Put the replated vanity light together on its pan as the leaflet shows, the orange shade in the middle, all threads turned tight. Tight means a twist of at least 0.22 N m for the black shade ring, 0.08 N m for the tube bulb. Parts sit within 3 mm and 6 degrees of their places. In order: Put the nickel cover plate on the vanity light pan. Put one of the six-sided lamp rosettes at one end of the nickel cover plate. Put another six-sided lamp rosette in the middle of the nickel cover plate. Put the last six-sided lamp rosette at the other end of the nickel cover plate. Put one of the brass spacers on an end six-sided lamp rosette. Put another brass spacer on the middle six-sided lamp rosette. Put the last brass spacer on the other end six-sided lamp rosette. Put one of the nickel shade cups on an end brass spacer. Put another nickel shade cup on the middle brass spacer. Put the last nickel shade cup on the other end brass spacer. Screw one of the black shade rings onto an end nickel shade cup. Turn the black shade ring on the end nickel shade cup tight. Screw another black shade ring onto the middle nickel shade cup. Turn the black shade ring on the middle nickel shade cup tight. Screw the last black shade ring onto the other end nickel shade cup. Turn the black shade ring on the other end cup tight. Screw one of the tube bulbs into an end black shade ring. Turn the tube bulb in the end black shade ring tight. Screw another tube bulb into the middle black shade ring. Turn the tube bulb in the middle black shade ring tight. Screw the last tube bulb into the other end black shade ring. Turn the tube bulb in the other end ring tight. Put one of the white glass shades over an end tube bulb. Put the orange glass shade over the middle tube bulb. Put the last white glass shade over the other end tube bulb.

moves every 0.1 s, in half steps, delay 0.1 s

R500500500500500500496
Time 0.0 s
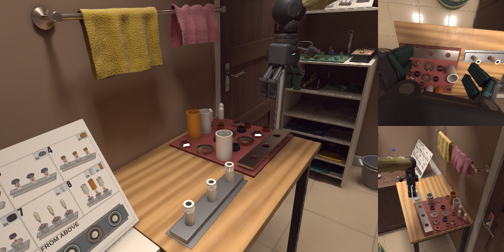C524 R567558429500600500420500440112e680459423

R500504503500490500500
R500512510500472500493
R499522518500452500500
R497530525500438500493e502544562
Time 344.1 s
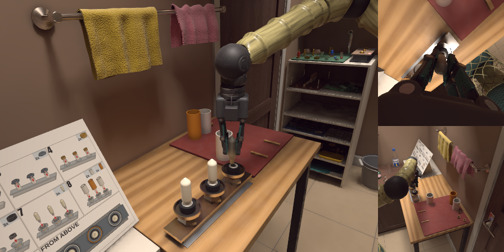C524 R526585401500600500597500477021e628496457

R505504496499500502500
R501506498
R499508498
R499510498
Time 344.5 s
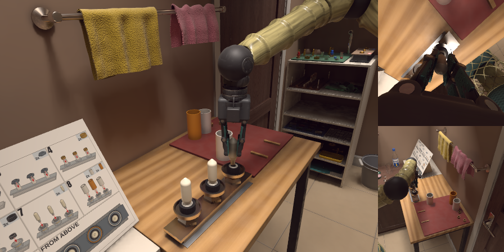C524 R526586400498600499597501477021e629496457

R502510499
R502510499
R499512498
R498512499
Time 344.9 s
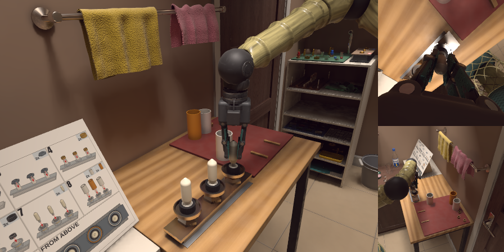C524 R527588400499600499597501477021e628496458

R498510501
R499510498
R498512499
R498500501
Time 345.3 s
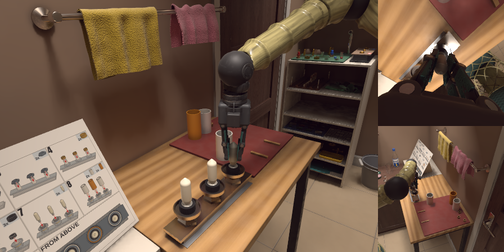C524 R527589400499600500597501477021e627497457

hold
hold
hold
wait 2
R499502498500526500500
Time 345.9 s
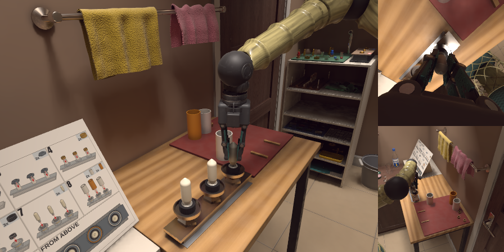C524 R526589400499600499597501477021e628497457

R499504498501554502500
R499504498500580500500e498468473
R499504498500598500500
R499504496500606500500e498452457
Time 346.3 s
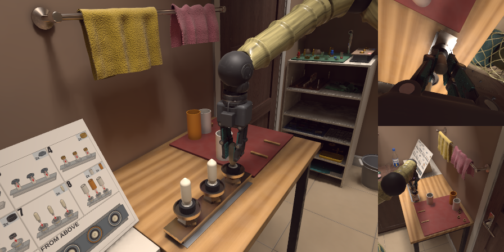C524 R526589400499600500576501435021e628492454

R499504496500610500500
R499504496500614500500e495448443
R499504496500616500500
R499504496500616500500e491446430
